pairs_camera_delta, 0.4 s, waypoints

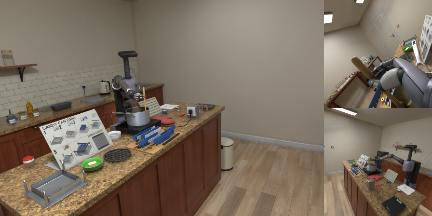R -151 -95 1821, 91 9 -40, -41 30 -86, 10, tips 14 24 105, 22 46 105, 5 47 105, -9 37 46. Base. Camera 657, -8 -96 -26

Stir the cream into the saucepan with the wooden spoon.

position x=-45 y=-19 z=+83 rotation rx=+0.0 ry=+0.3 rz=+0.0 grip=-10 thumb thumb_x=+3 thumb_y=+28 thumb_z=-12 index index_x=-4 index_y=-13 index_z=-6 middle middle_x=-1 middle_y=-13 middle_z=-7 ring ring_x=+0 ring_y=+0 ring_z=+0 | base forward=+0 left=+0 turn_left=+0.0
